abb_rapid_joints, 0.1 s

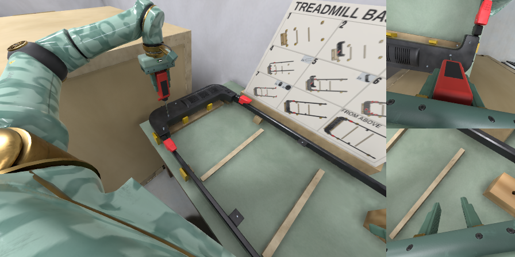R joints -11 66 19 132 -135 87 -24, 405 -354 153, 43 25 -87, 51 -86 1, 40. L joints 102 68 -82 100 -132 127 -126, 475 394 263, 0 1 -100, -92 40 0, 42. Torso joints 300. Base. Head 32 50. Camera 146 41 551, 54 34 -77, 53 -85 0
T_ROB_R: MoveAbsJ [-11.1,65.7,19.1,132.1,-135.5,87.5,-24.3], vmax, fine, tool0;
T_ROB_R: g_MoveTo 40.2;
T_ROB_L: MoveAbsJ [102.4,67.5,-81.5,99.5,-132.1,126.8,-126.0], vmax, fine, tool0;
T_ROB_L: g_MoveTo 42.4;
Set_torso [300.4];
Set_base [0.0,0.0,0.0];
Set_head [32.1,50.0];

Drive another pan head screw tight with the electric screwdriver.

T_ROB_R: MoveAbsJ [-11.2,65.6,19.1,132.1,-135.5,87.5,-24.4], vmax, fine, tool0;
T_ROB_L: MoveAbsJ [102.1,67.5,-81.5,99.5,-132.1,126.5,-125.8], vmax, fine, tool0;
T_ROB_L: g_MoveTo 31.8;
Set_head [32.0,50.0];
